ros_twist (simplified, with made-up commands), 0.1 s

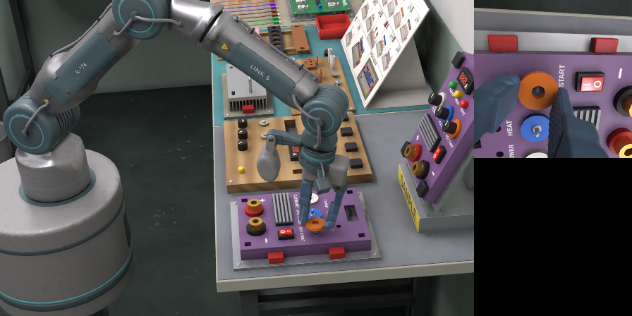R 482 -384 869, -13 7 -99, -84 52 15, 34. Base. Camera 1 -1546 1827, 24 81 -54, 94 -33 -7

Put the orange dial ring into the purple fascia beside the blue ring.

twist: {linear: {x: 0.002, y: 0.003, z: -0.037}, angular: {x: 0.00, y: 0.00, z: 0.00}}
gripper: {position: 0.028}
cmd_vel: {linear: {x: 0.000, y: 0.000}, angular: {z: 0.00}}
